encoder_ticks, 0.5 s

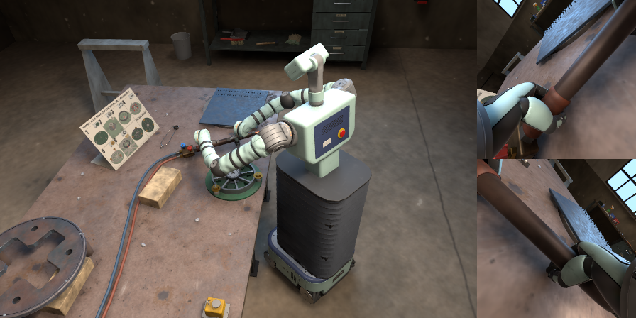R joints 82 -3 -89 54 72 -97 141, 519 98 11, -1 -1 -100, 90 -44 0, 0, tips 13 37 102, 20 40 104, 4 34 100. L joints 40 42 -29 76 70 -60 12, 600 268 13, 0 0 -100, -90 43 0, 4, tips 14 -32 101, 20 -52 104, 5 -45 101. Torso joints 230. Base. Camera -805 1059 1361, 60 -44 -67, -63 -77 -7
2982,2018,1030,2665,2864,945,3651,0,13,37,102,20,40,104,4,34,100,2505,2528,1713,2909,2842,1361,2185,4,14,-32,101,20,-52,104,5,-45,101,230,0,0,2048

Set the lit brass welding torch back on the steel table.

2983,2023,1029,2674,2858,949,3654,0,12,33,102,20,44,103,4,39,100,2504,2530,1713,2910,2841,1360,2186,9,14,-29,102,20,-56,105,6,-50,102,230,0,0,2048
